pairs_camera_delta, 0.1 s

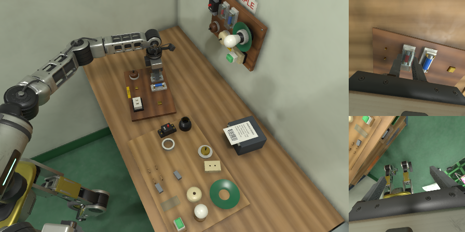R -214 307 523, 1 57 82, -9 82 -57, 110. L -85 -195 1210, 1 57 82, 23 79 -56, 25. Base. Camera 933, -1 -57 -82

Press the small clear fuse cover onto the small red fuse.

L: position x=+0 y=+1 z=+1 grip=-25
